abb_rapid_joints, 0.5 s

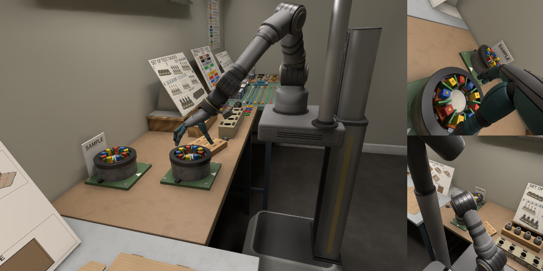R joints -84 33 -26 102 -38 24 75, 354 414 939, 6 -4 -100, 93 36 5, 81, tips 13 -17 100, 18 95 101, 4 96 101. Torso joints 577. Base. Camera 76 1114 1274, 30 -87 -38, -95 -31 -5
MoveAbsJ [-84.3,33.1,-25.9,101.8,-37.6,24.4,74.6], vmax, fine, tool0;
g_MoveTo 80.6;
Set_thumb [12.7,-17.1,100.1];
Set_index [17.9,95.2,101.3];
Set_middle [3.7,96.2,101.1];
Set_torso [576.7];
Set_base [0.0,0.0,0.0];

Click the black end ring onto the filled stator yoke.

MoveAbsJ [-79.1,37.6,-22.4,96.2,-34.8,25.7,69.6], vmax, fine, tool0;
Set_thumb [12.1,-21.4,97.5];
Set_index [17.9,99.9,97.2];
Set_middle [3.7,100.4,98.6];
Set_base [0.0,-0.1,0.0];
